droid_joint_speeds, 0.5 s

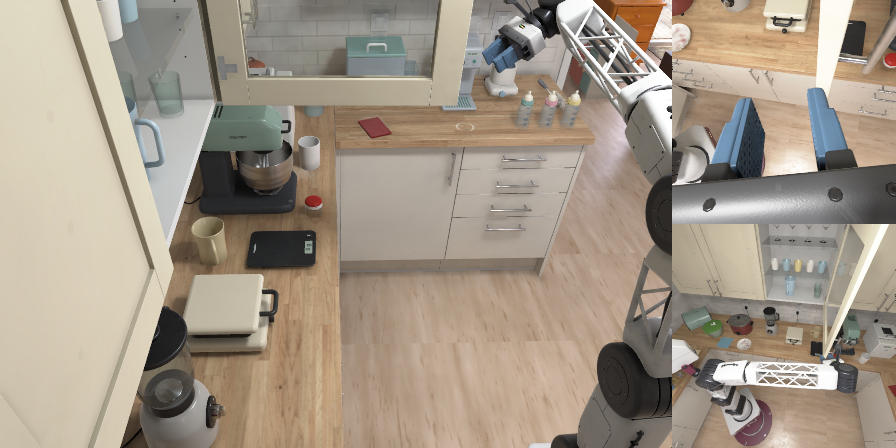R joints 41 2 2 81 56 104 -94, 619 -323 686, 38 74 -56, 89 -46 0, 36. Camera 54 793 1206, 53 -54 -65, -72 -69 -1

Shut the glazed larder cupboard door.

[-0.10, 0.36, -0.04, -0.41, -0.01, 0.17, -0.02, 0.62]
